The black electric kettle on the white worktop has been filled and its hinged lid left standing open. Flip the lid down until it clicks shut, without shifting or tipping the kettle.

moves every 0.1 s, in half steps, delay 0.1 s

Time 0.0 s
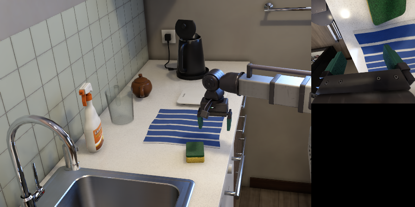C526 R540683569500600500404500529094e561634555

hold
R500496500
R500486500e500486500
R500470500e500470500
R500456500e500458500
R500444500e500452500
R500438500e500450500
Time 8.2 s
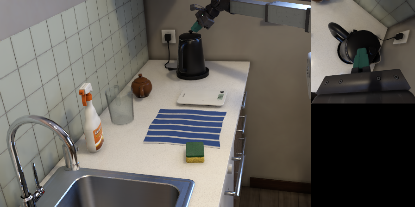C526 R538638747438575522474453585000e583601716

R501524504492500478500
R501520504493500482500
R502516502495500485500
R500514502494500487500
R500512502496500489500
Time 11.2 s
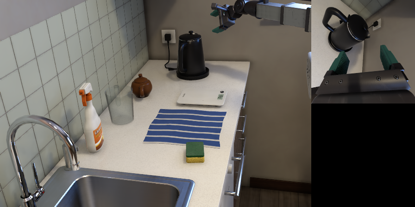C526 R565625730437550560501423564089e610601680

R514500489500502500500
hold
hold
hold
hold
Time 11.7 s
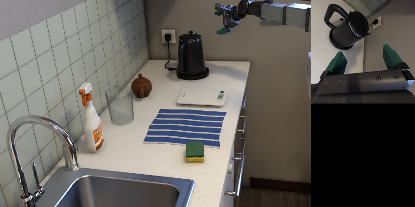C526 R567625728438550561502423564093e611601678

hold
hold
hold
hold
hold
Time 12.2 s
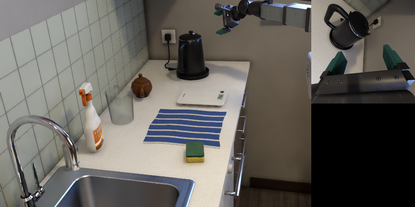C526 R567625728438550561502423564093e611601678

done
